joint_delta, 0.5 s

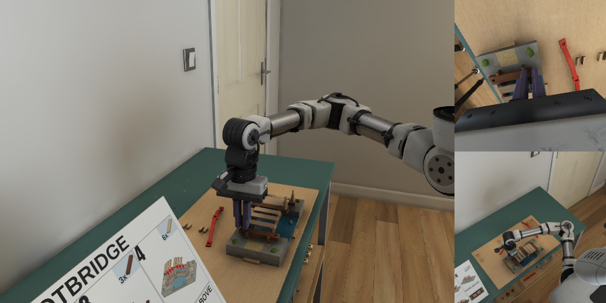R joints 47 95 -86 115 -84 92 -21, 674 86 75, 0 0 -100, 100 -1 0, 9. Torso joints 570. Base. Camera 416 765 529, 37 -86 -35, -92 -39 -3

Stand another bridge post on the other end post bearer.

R500499499501499499500510
